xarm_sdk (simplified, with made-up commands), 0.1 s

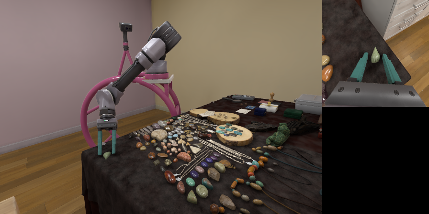R 113 -766 15, 15 -58 -80, -97 -25 0, 44. Camera 429 -1328 374, -14 95 -28, 99 14 -3
arm.set_servo_cartesian([113.1, -765.7, 14.7, -179.9, -36.8, -75.4])
arm.set_gripper_position(467)

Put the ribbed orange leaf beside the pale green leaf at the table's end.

arm.set_servo_cartesian([112.1, -762.8, 27.2, -179.9, -36.8, -75.4])
